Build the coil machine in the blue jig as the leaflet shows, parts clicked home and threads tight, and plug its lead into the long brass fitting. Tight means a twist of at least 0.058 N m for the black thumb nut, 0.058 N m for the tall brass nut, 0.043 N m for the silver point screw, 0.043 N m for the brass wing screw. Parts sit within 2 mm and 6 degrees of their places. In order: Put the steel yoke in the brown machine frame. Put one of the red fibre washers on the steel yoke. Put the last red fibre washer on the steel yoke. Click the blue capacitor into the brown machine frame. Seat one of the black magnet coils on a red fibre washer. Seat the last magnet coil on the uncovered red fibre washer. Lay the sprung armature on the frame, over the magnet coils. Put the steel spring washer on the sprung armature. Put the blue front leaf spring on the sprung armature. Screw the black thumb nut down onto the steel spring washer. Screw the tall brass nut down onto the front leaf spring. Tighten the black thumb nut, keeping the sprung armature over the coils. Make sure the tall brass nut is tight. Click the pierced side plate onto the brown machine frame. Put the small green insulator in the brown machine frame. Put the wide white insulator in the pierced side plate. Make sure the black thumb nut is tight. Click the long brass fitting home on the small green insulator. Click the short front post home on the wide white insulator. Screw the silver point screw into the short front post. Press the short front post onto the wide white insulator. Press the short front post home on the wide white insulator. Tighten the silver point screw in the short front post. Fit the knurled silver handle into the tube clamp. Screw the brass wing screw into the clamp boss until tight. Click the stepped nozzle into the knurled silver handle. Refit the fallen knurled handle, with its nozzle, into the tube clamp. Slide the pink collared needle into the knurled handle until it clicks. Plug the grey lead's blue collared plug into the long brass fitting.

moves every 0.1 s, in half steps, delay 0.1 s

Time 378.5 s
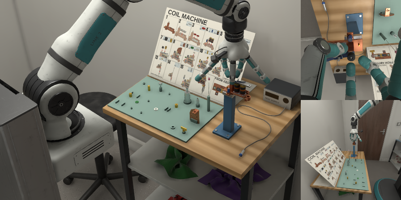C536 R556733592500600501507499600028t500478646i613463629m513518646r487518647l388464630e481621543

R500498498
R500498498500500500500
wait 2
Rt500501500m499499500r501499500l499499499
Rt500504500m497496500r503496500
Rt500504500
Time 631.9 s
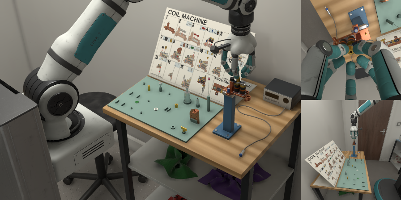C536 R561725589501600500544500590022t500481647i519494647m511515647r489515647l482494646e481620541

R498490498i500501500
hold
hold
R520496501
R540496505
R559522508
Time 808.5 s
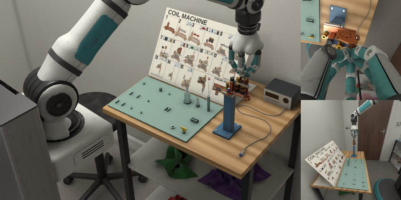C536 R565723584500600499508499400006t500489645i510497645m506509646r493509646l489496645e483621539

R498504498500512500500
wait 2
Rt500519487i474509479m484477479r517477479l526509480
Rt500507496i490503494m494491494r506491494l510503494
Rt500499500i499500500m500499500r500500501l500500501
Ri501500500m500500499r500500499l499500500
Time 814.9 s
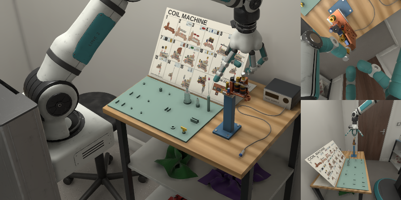C536 R565721585504600503576499435024t500477633i613463629m511515632r489515633l387464629e480618538

Rt500501500r501499500
Rt500502498i497501503m498497498r502497498l502501502
Rt500502500i501500500m500500501r500499500l500500501
Rt500502499i500500501m500499499r500499499
Rt500503499i497501502m499499499r501498499l504501503
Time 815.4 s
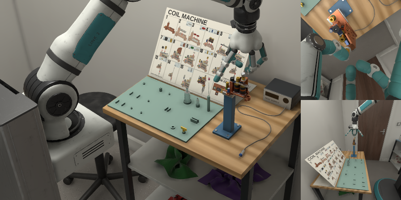C536 R565721585504600503576499435019t500481632i613463629m510514632r490513632l388464629e480618538

Rt500500501i500500499m500501501r499501501l500499500
Rt500500501i502499498l499499499
R498500496502500498500i503499498m501501501r499502501
R495504492506500496500
R495508490508500494500
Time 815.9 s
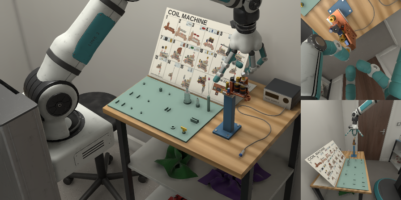C536 R565722584505600505576499435020t500482632i614463628m510514632r489514632l388463629e480617537

R498512494
R500516498
R500518502
R500518502l499500499
R500518500
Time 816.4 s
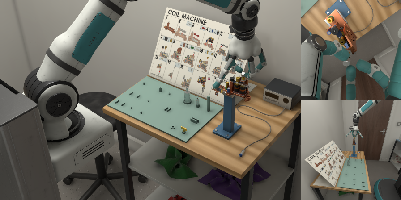C536 R565726584507600507576499435020t500482632i613463629m510514632r489514632l388463630e480617537

R500516498
R500514498
R500512500
R500510500
R500506500
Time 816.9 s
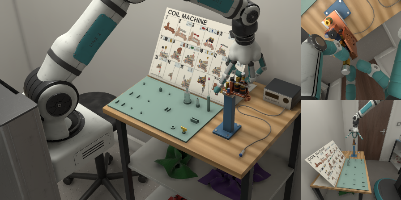C536 R565730584507600507576499435020t500482632i613463629m510514632r489514632l389464631e482619538

R498504498
R498504498
hold
hold
R500500498
hold
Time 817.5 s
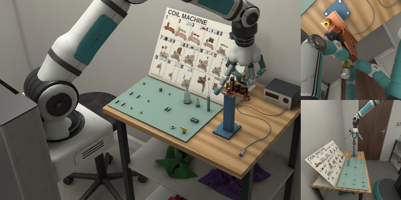C536 R565731584507600507576499435020t500482632i613463629m510514632r489514632l389464631e482620538

hold
R498498498
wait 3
R498498498
hold
R496498498
hold
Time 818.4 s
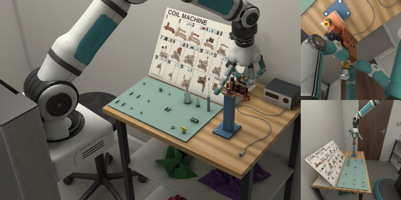C536 R565732584507600507576499435020t500482632i613463629m510514632r489514632l389464631e482620538

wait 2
Rt500503500m498498500r502497500
Rt500505500m497496500r503496500
hold
Rt500505500m497496500r500500499
Rt500501499m499499499r501499499l499500499
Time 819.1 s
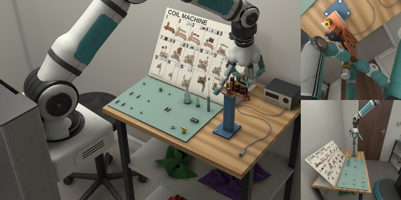C536 R565732584507600507576499435014t500485633i613463629m509512633r491512633l389464631e482619538

Rt500503497i498501502m498497497r502497497l501500500
R500500498t500504495i494502505m498495495r503495496l504501503
Rt500505496i493502506r503495497l506502505
Ri494502505m497495496l505502504
Ri494502505l503501503
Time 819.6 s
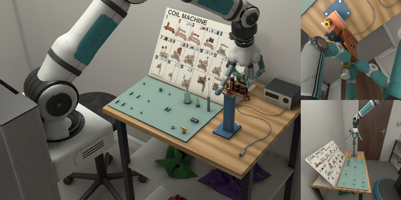C536 R565732584507600507576499435013t500486632i608465633m508512633r492512632l395466636e482620538

Ri494502505l502501501
Ri494502504r502495497
Ri495502503m498495496l502501501
R500498498500500502500l505502503
R500496500496500504500i495502503l506502504
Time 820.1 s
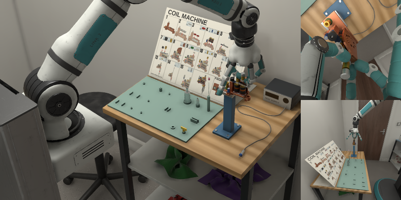C536 R565732584507600507576499435013t500486632i599468640m508512633r492512632l400468640e482620538

R502494502494500504500i494502503
R502494504492500505500
R502494502492500505500i495501502r501495497
R502496502492500506500i496501502
R502496504494500506500
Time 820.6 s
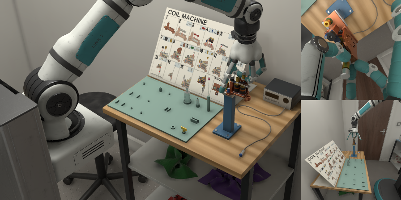C536 R566731585502600501576499435013t500486632i592470644m508512632r492512632l406470644e485623540

R502496504494500506500
R502496502
R500494500498500500500
hold
hold
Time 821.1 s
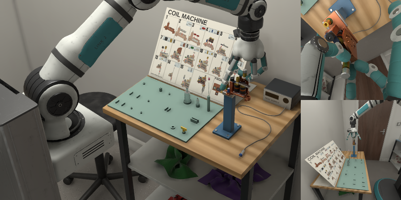C536 R566730586498600497576499435012t500486632i589471645m507512632r492512632l406470644e486626542

hold
R500500496500500502500t500506496m500495497r500496498
R500502496502498502500
R502502496502498502500
R500500496502500502500
